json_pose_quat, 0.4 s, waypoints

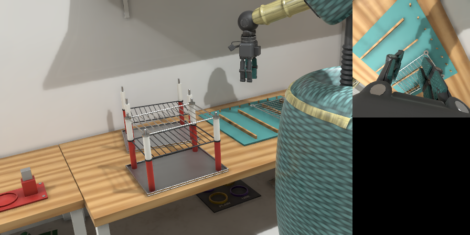R 759 -381 187, 1 1 -100, 42 -91 0, 47. Base. Camera -430 775 651, 78 -51 -36, -57 -82 -8
{"arm": {"position": [0.759, -0.381, 0.187], "rotation": [0.003, -0.976, -0.217, -0.004], "gripper": 0.047}, "base": [0.000, 0.000, 0.000]}

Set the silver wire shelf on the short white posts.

{"arm": {"position": [0.714, -0.442, 0.151], "rotation": [0.000, -0.905, -0.426, -0.004]}}
